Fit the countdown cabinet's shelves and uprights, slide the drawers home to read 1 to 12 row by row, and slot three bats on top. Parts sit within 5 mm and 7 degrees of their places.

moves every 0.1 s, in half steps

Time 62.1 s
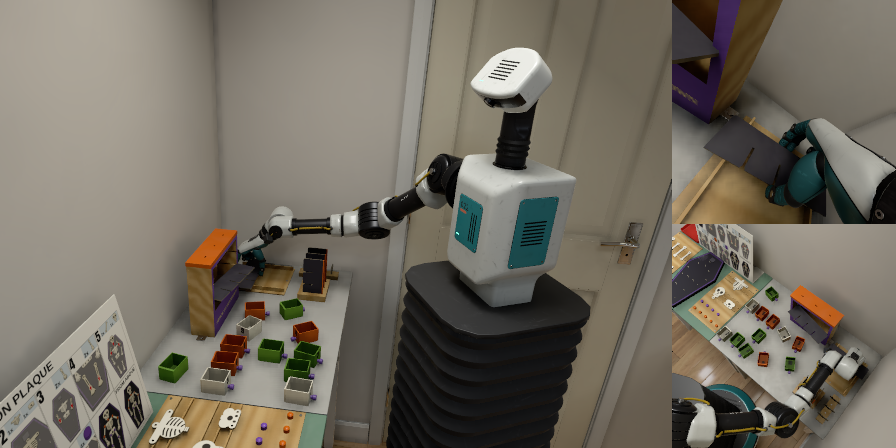C523 R441707616500600500401500512059t515507624i523581625m506581625r490540567l479539559e541643590

Rt501512500i500498500m500499500r500500497l500500497
Rt500510500m500497500r500500497l501500497
Rt500509499i500495500m500495499r500500497
Rr500500497l501501498
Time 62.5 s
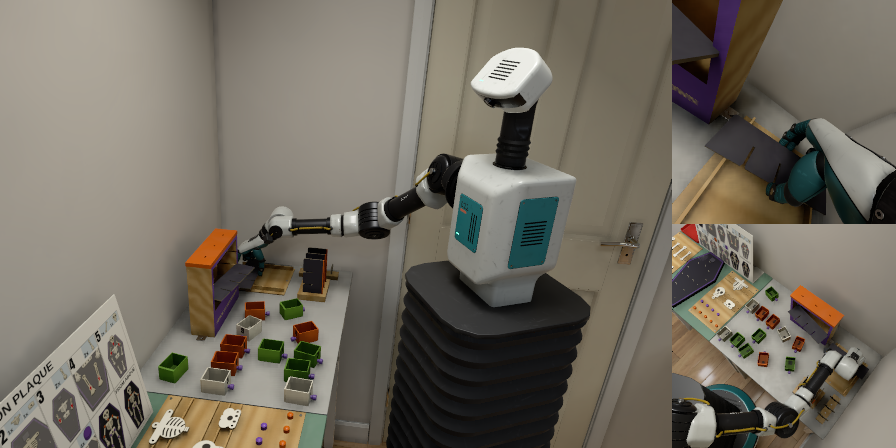C523 R441707616500600500401500512057t515510624i524582625m507582625r490540563l479539556e541643590

Rr500500497l501500498
Rr500500497l500500498
R504492498r500500497l500500498
R503474499
R503450499r500501497l500501498
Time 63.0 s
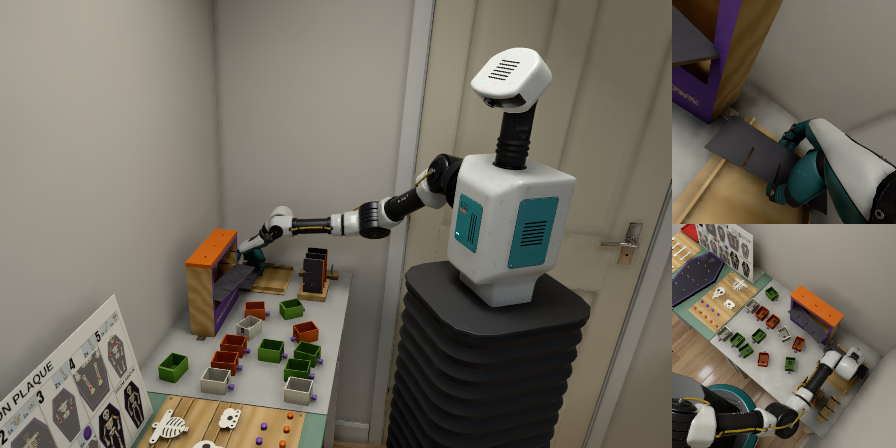C523 R441706616500600499401500512056t515510624i524581626m507582625r490540559l479540553e541643591

R501424498
R502408497
R501396498t501509500r499501499l500501499
R503390499
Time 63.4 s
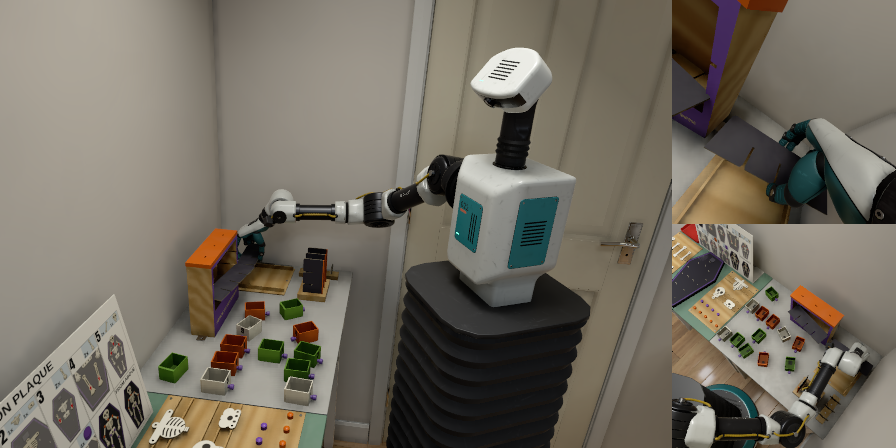C523 R441689616499600500401499512056t515510624i524581626m507582625r490541557l479541552e545636599

R503384499
R503382499r500501499l500501499
R501380498
R501378496
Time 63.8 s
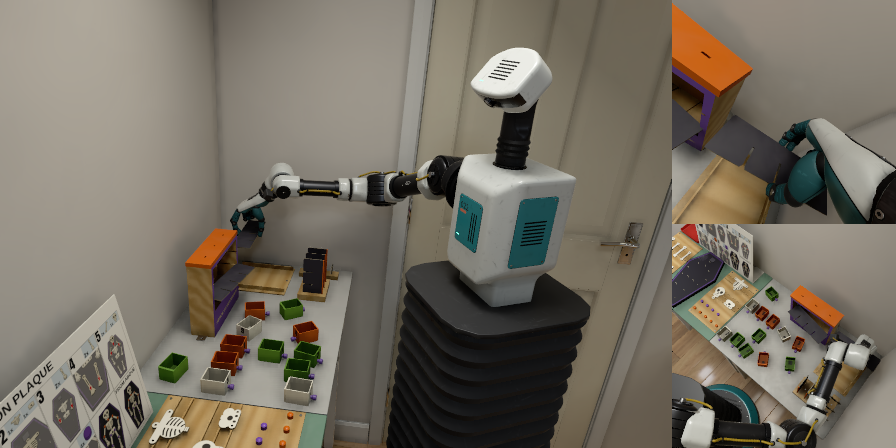C523 R441667617499600500401499512056t515510624i524581626m507582625r490542556l478542551e546623608

R500382486
R499390473
R494416441501496498500
R489444411503494499500
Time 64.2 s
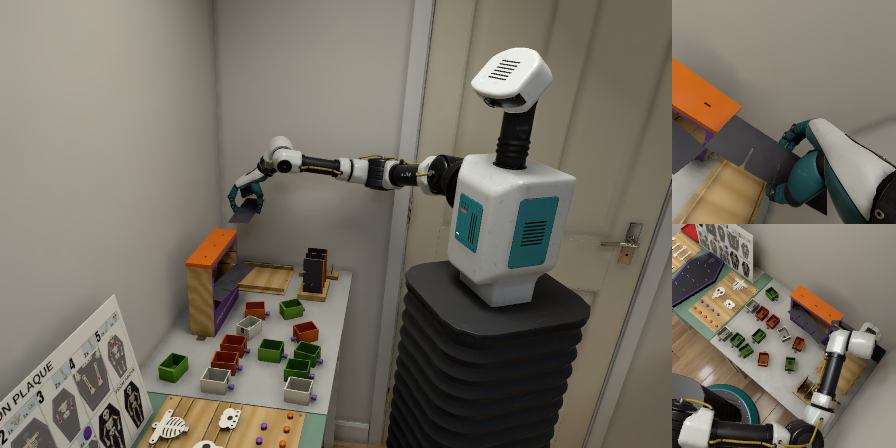C523 R440647612500600500401500511056t515510624i524581626m506582625r490542556l478542551e544614610

R484474386503494502500
R483488384504496505500
R483496384501498506500
R483498384501500506500
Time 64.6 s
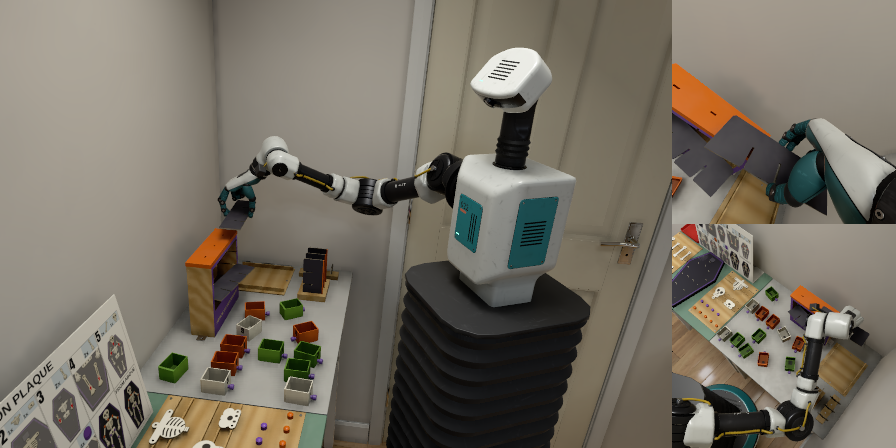C523 R437644590497600502400497508056t515510624i524581626m507582625r490542556l478542551e535630597

R483498384502500508500
R485498385501502510500
R487502389499504512500
R489510404498504511500
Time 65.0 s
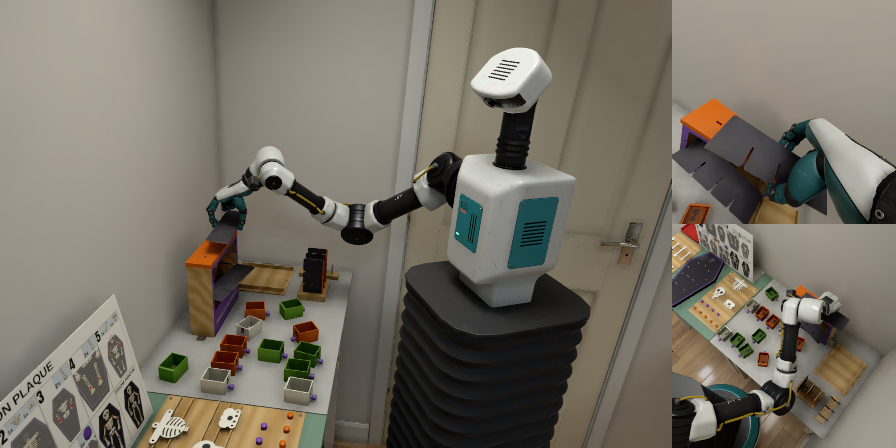C523 R434644568491600502401491510056t515510624i524581626m507582625r490542556l478542551e527643575

R494524433498504506500
R497534465499502504500
R502542487
R502536497
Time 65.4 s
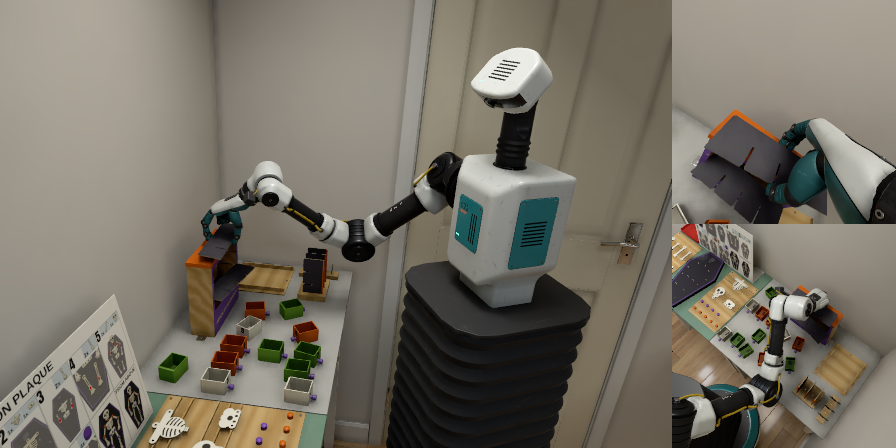C523 R432650558487599501401487511056t515510624i524581626m507582625r490542556l478542551e528650565

R503520499
hold
hold
hold
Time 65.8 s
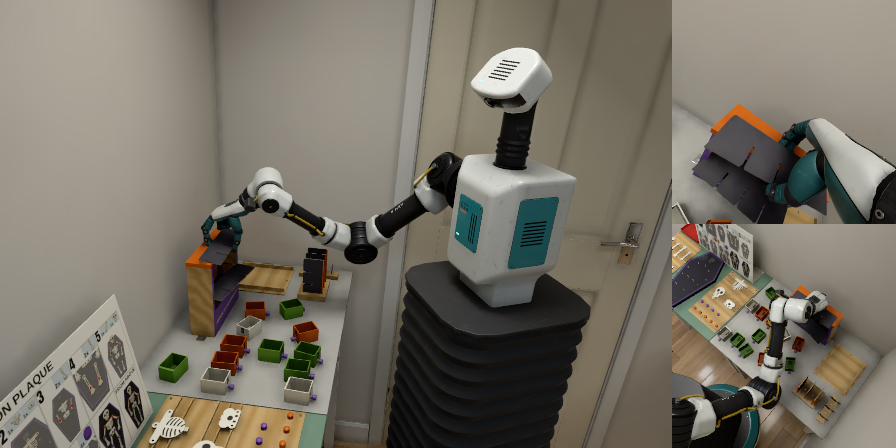C523 R432653558487599501401487511056t515510624i524581626m507582625r490542556l478542551e530651565

hold
Rt500504500i499498500m500498500
Rt499500500i500499500m500499500
Rt500498500i500502500m500502500
Rt500496500i500504500m500505500
Rt500495500i500508500m500507500r500499502l500499501
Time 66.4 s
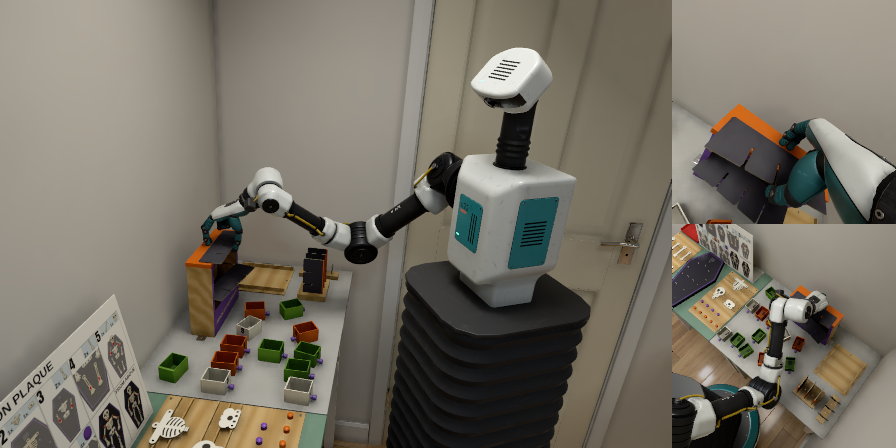C523 R432653558487599501401487511063t515507624i524584626m507585625r490542556l478542551e530651565

Rt500496500i500506500r500497503l501497503
Rt500499500r500499506l500499504
Rr500499504l501498504
R503484499r500500503l501499506
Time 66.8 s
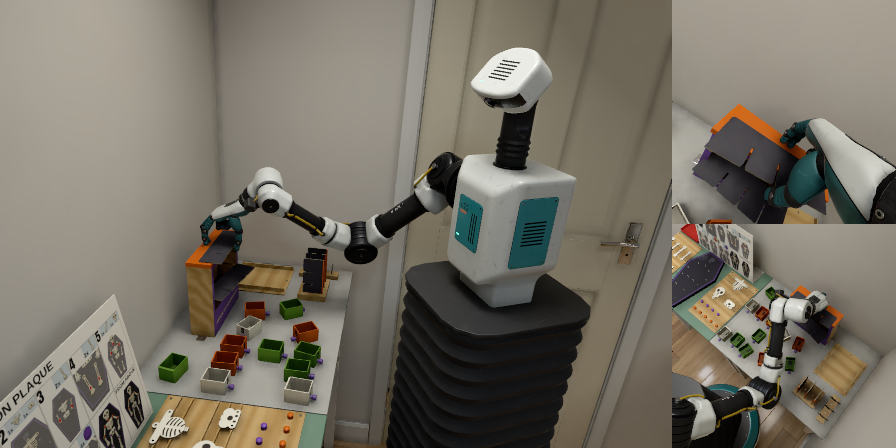C523 R432653558487599501401487511069t515505624i524589626m507589625r490540561l478540555e530651565

R503460499r500500502
R512450496510490499500t500512500i500489500m500488500r500500504
R525458490527474499500
R538480487542458499500t500511500i500489500m500488500
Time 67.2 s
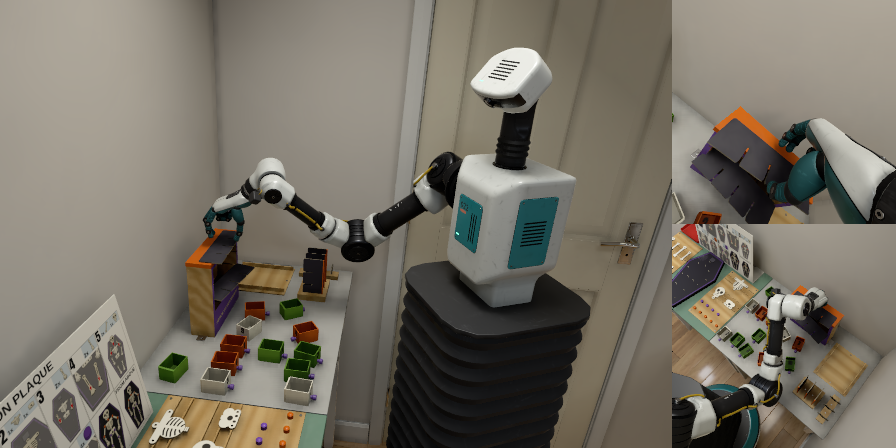C523 R435646558487599511401487499049t515515625i524579626m507579625r490540565l479539559e528649565

R546492485550450497500t500510500i500488500m500488500
R545502487550450497500t500509500i500487500m500488500
R542506487552450498500t500509500i500487500m500488500
R537510488553450496500t500510500i500493500m500495500
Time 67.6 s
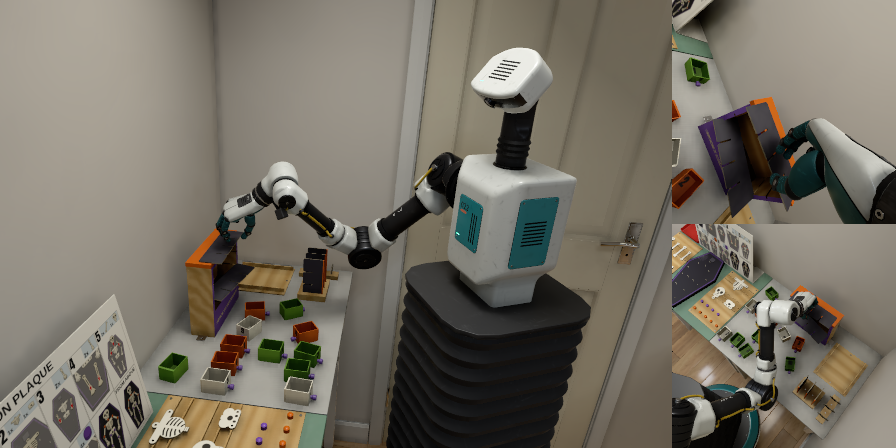C523 R443647557479590539408495462025t515525625i524565626m507565625r490540566l479539559e532654563

R534510489553450496500t500504500i500496500m500496500
R528508490553450496500t500505500
R523508491553448499500t500502499i500497499m500497499
R517510492554450498500t501507498i499496499m500496499r500501498l500501498
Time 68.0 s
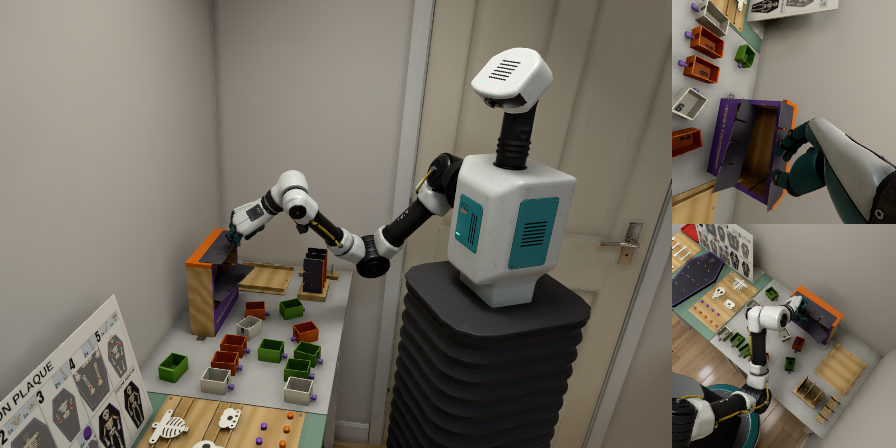C523 R447648556462572558426515434016t515530624i524562625m507562625r490540566l479539559e538659560

R513510494554450498500t500501500i500500499m499500500r500500501l500500501
R512510496553450496500i500501500m500501500r500500501l500500501
R511510498553450499500
R510510499553450499500m500501500
